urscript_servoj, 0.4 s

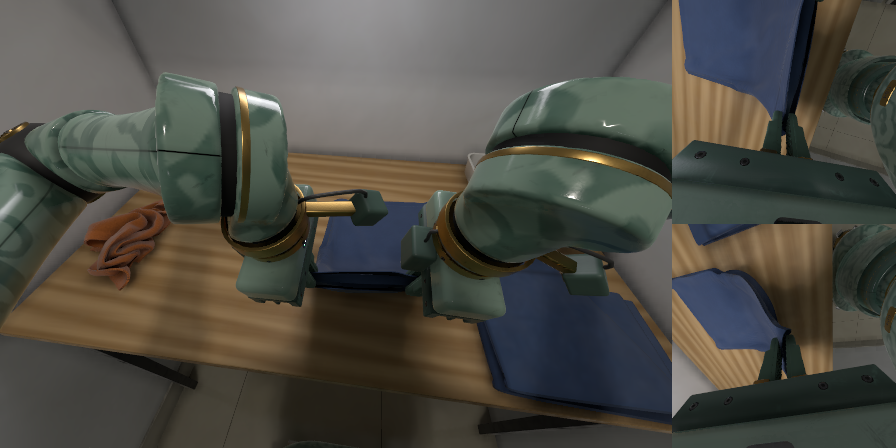R joints 112 31 -80 138 -125 112 -19, 360 -73 980, 22 11 -97, -98 1 -22, 8. L joints 100 26 -69 138 136 -130 65, 357 67 977, 21 -11 -97, -98 1 -22, 8. Torso joints 227. Base. Head 7 47. Camera 195 9 1259, 67 8 -74, 12 -99 0
servoj([1.9575, 0.5358, -1.3913, 2.4132, -2.1747, 1.9620, -0.3304]) # right
rq_move(236) # right
servoj([1.7408, 0.4611, -1.2045, 2.4102, 2.3657, -2.2713, 1.1352]) # left
rq_move(237) # left
set_torso([0.227])
set_base([0.000, 0.000, 0.0000])
set_head([0.1199, 0.8282])

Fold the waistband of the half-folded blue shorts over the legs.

servoj([2.0158, 0.5308, -1.3224, 2.3708, -2.0718, 2.0043, -0.3735]) # right
rq_move(242) # right
servoj([1.8407, 0.4650, -1.1745, 2.3674, 2.4801, -2.2424, 1.1105]) # left
rq_move(243) # left
set_base([0.000, 0.000, -0.0002])
